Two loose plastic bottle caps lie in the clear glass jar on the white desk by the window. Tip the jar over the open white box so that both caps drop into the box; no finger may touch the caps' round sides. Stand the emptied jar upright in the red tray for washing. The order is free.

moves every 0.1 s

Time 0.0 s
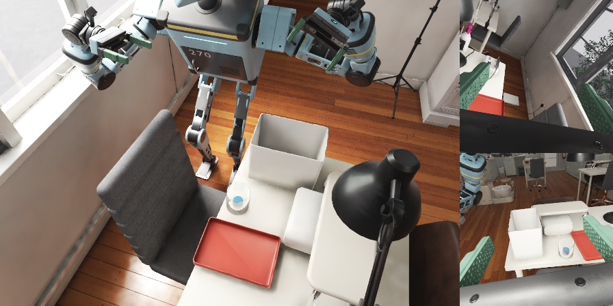C550 R430624455591511460462484409110e366685512 L545600418445509417421464549110e616658483

hold
L497503498500501502500
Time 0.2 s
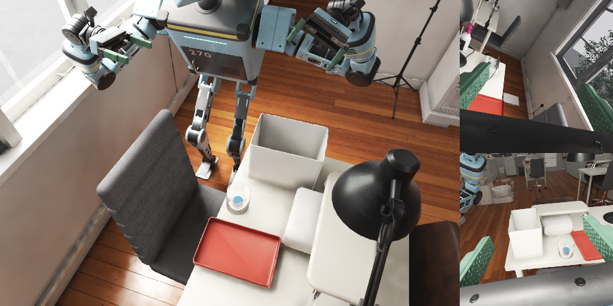C550 R430624455591511460462484409110e366685512 L545600418445508417421464549110e616658483

L492508495499502506500
L486517491500503511500
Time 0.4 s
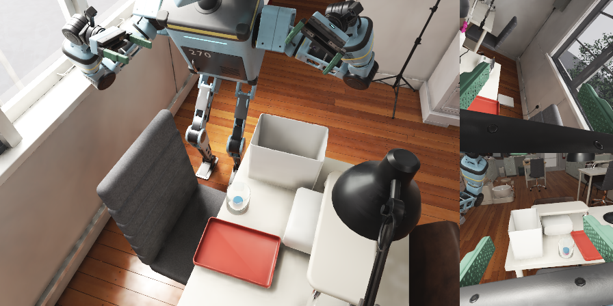C550 R430624455591511460462484409110e366685512 L543602416443505418424459551110e615661482

L480524487502502514500
L475530485506499513500
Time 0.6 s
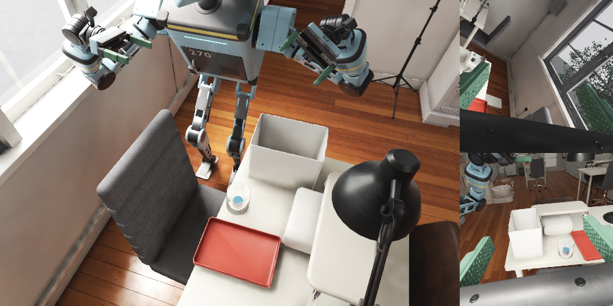C550 R430624455591511460462485409110e366685512 L538608413441501419430450550110e613668480

L472534485510495511500e494507493
L473534487513492507500e497493490
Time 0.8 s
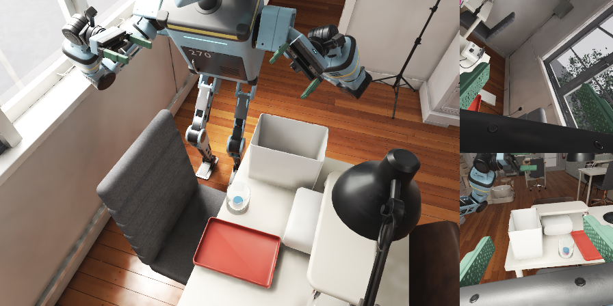C550 R430624455591511460462484409110e366685512 L534614411444503417431443545110e611670479

L477531489514490503500e497481486
L482528490514489499500e492481479
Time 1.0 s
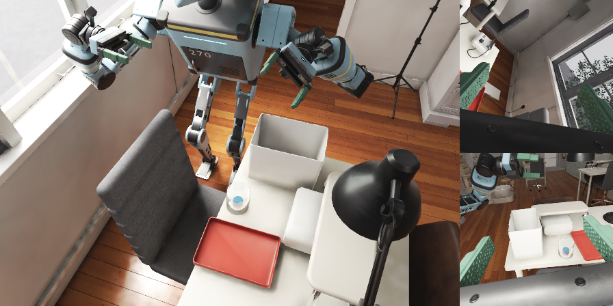C550 R430624455591511460462484409110e366685512 L527622408452512413429436530110e611666476

L485526491514489498500e480491470
L485525493514489497500
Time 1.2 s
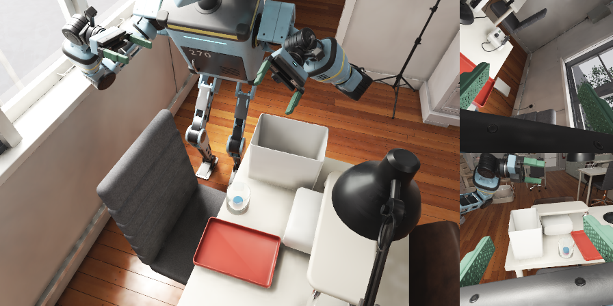C550 R430624455591511460462484409110e366685512 L524627406459522411426435518110e607664470

L485525494515488495500
L486525494514488494500
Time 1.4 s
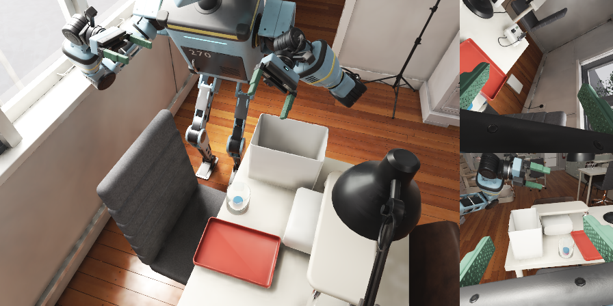C550 R430624455591511460462484409110e366685512 L521633405468533411423437504110e600664462

L487524494514488494500
L488524495514488493500
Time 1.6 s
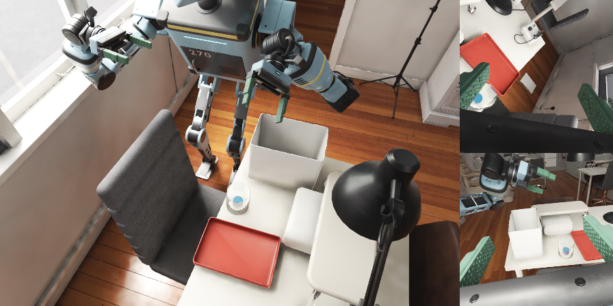C550 R430624455591511460462484409110e366685512 L518638403478544413420440490110e592664455

L488523496513488493500e467490476
L489523496512488493500e476485482
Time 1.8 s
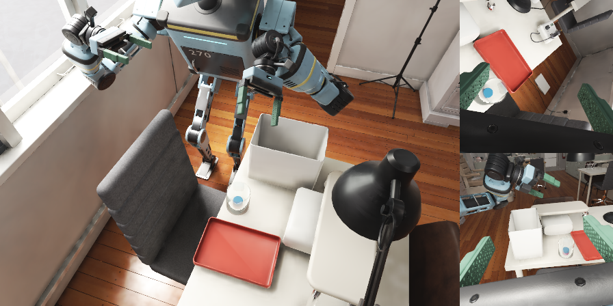C550 R430624455591511460462485409110e366685512 L516643402488553416419446478110e585662450

L490522496512488493500e478483484
L491521497511488492500e480481486
